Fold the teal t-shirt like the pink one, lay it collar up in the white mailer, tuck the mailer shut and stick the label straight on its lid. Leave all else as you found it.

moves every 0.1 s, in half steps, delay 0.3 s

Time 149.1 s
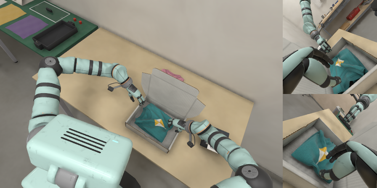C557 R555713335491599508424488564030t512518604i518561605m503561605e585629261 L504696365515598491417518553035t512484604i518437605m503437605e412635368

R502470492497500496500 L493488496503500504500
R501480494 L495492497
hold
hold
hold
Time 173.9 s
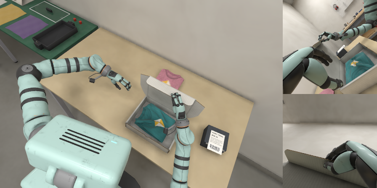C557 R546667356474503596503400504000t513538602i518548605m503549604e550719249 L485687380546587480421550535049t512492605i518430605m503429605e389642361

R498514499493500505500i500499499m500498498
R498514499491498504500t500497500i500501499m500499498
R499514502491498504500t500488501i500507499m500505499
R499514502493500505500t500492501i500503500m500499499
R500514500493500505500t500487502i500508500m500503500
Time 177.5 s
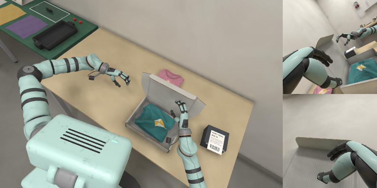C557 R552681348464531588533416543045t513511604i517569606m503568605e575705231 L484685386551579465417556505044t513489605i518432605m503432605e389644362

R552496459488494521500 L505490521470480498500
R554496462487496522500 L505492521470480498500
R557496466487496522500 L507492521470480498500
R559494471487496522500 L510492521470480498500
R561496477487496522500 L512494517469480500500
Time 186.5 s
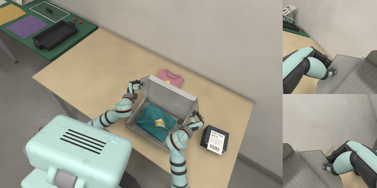C557 R577683344516522596599500483000t513533604i518542605m502544605e553719247 L511683386580521556557500418000t512463604i518455605m502453607e433720328

R484496505500512500500 L512498490500490500500
R487496505501510498500 L512498490500490500500
R487496505501508498500 L512498490500490500500
R487496505502508501500 L512496490501492498500
R488496505500508500500 L511498492501494498500
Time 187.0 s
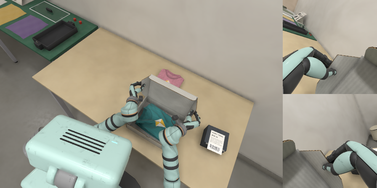C557 R575683344529522593595501470000t513533604i518542606m502543605e545720253 L512683384572521566567500426000t512464604i518455605m502454606e441721323

R490496506500506500500 L507498495500494500500
R491496504
hold
hold
R492496503501496498500t504524488i498483491m502491495 L505496494500504500500t503478489i499516492m502513492
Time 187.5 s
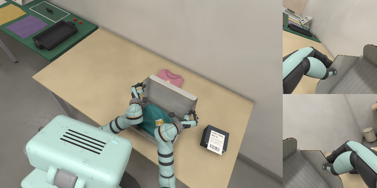C557 R573683345538522590592500461000t513533604i518542606m502543605e541720257 L513683383566521572574501432000t513464604i518455605m502454606e446720320

R489496504501492498500t501509497i499494498m501497499 L506496492500508500500t501492497i500506498m501505498
R487494503502490501500t500499500i500501500m499500500e514498494 L506496492501510498500t500501500i500499500m500499500
R487494505502490501500m498500500 L509496491501510498500
R486496506501490498500t500499500i500501500m499501500 L510496489500508500500t500501500i500500499m500499500
R486496506501490498500t500501499i500499499m500499499 L510496489500508500500m500501499
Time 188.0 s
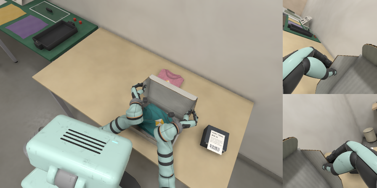C557 R573683345536522591593500463000t513533604i518543606m505544605e541720256 L513683383567521571572501431000t512464604i517454605m502454606e446720320

R487496505500490500500t500498499i500502499m500502499 L512496490500510500500t500503500i500499499m500499499
R485496504500490500500i500504499m500503499 L510496489500510500500t500504500m500498499
R484496505500490500500t500493500i500507496m500510499 L510496489501510498500t500509500i500493499m500493498e492498512
R486496506502490501500t500497501i500506497m500506500 L510496489501510498500t500504500i500497499m501498498
R486494506503492499500t500493501i500510497m501510500 L510496489500510500500t500508500i500493499m501494498
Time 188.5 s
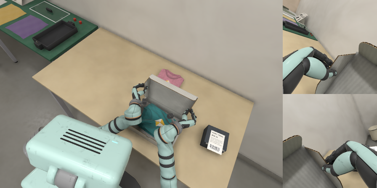C557 R570683346529521593595500470002t513531604i518546607m502545605e543720255 L515683381572521566567500426003t512466604i518450605m502450606e444721320

R487494505501492498500t500490500i500512497m501513499 L509496491500508500500t500510500i500490499m501492498
R489496504t500492500i500511498m502512499 L508496493i500490500m502492499
R492496503 L508496493502504501500i500493500
R494496504t500499500i500501500 L507496495m501500500
R494496504i499497501m501498500 L504496496i500500501m500503500
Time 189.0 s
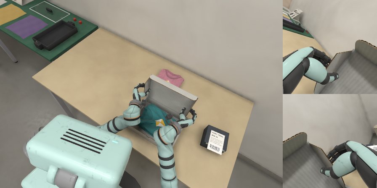C557 R567683347522521595597500477025t513523604i518561603m503560605e544720254 L517683379577521561562500421024t512476604i518439604m503439605e442721321

Ri499494502m500496500 L504496496i500502501m500505500
R495496502i500493502m500494500 L504496496i500504501m500507500
Ri500493502m500494500 Li500505500m500508500
Ri500493501m500494500 Li500505499m500508499
Ri500493501m500494501 Li500505499m500508499
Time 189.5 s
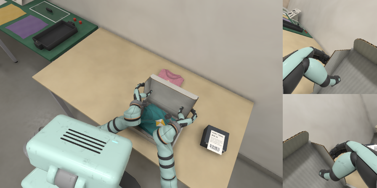C557 R566682348522521595597500478037t513518604i517568603m504568604e544720254 L518683378577521560561501421037t512482604i518431605m504433605e443721322

Ri500493500
Ri500493500m499496500 Li500503500m499506499
Li500503500m499506499
hold
hold
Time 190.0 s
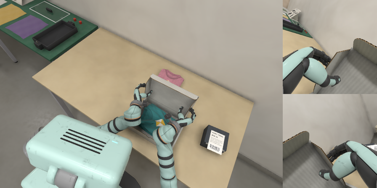C557 R566682348522521595597500478031t513518604i518562606m504561606e543720255 L519683378577521560561501421032t512482604i518436605m504438605e443721322

Ri500496499
R497498501500498500500
R498498499500494500500 L501496498501504498500i500501500
R499498497500490500500i500497499m500501500 L501496498501510498500
R499498497502486501500 L499498497500514500500i500500501m500503500
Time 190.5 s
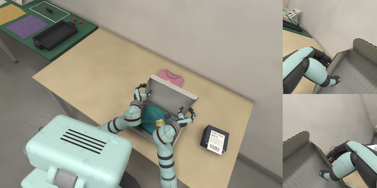C557 R566682348522521595597500478029t513518604i518560606m503559605e543720255 L519683378577521560561501421030t512482604i518438605m503440605e443721322

R499498497503484499500 L499498497500516500500
R500498496501482498500m500501500e537492476 L498498499501518498500
R502498496500480500500 L498498499501522498500m501502499
R502498496502478501500 L497498501501522498500e459492529
R502498496502478501500 L496498500500522500500i499500500
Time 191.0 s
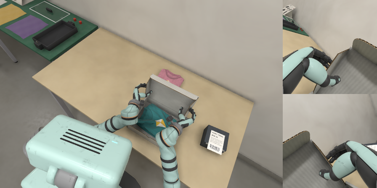C557 R566683348512520597599500487029t513518604i518560605m503560605e548720251 L518683378582521553554501416030t512482604i518438606m503440605e439721324

R502498496500476500500 L496496500500524500500
R503498495500474500500 L496496500501526498500i499500499
R504498496502474501500e553474466 L495498502501526498500i500500499
R505498498503474499500 L495498502501526498500e448478537
R504498497503472499500 L495498502499526497500
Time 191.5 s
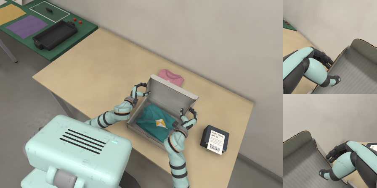C557 R566683347492520598600500508030t513518604i518561605m503561605e558717243 L518683378592520535535501406031t512482604i517437606m504439605e428719330

R504498496502472501500 L495498502498528499500
R504498493500472500500 L493498501500528500500
R502498492500470500500 L492498498501528498500i501502500m499503500e447460534
R501500489502470501500i500498500 L491500496501528498500e447456534
R499500488502472501500i500499500 L489500495501528498500
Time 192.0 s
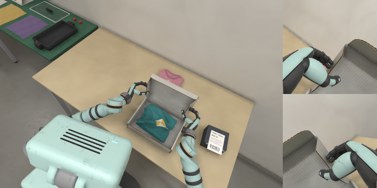C557 R567683346468518593594500533029t513518604i518560605m503561605e572709233 L517683378598518510511500401031t512482604i517437605m504439605e414713339

R498502486502472501500 L488502492499528497500i500503500
R496502485502472501500i500500501 L487502489498528499500m500501500
R496504485500472500500 L487502489500528500500m500499500
R495504484500472500500i500501500 L487504489500528500500i500504500m500497500
R495504482499472502500 L487504489500526500500
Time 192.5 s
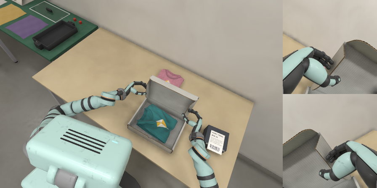C557 R566684343443516581582500557029t513518604i518558605m503561605e583695223 L514684376597516485484500401030t512482604i518437605m503442605e399702347

R497504483500474500500i500502499 L488504488501526498500
R497504483502476501500i500502500 L487504489501526498500i499500500
R497504483502476501500 L487504489498524499500
R496504485500476500500 L487504489498522499500i500499500
R495504487499478502500 L489504490500520500500
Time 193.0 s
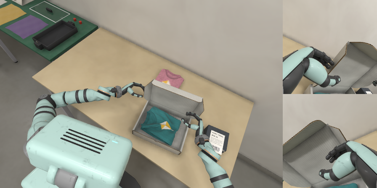C557 R565686338425515564565500576029t513518604i518559605m503561605e593674220 L511686373590516460460501408029t512482604i518441605m503439605e390686354

R496504489499480502500 L492504494500520500500
R498504490500480500500 L492502494500518500500
R499502493500482500500 L494500495500516500500
R498500495500486500500 L496500496500516500500
R497500496500490500500
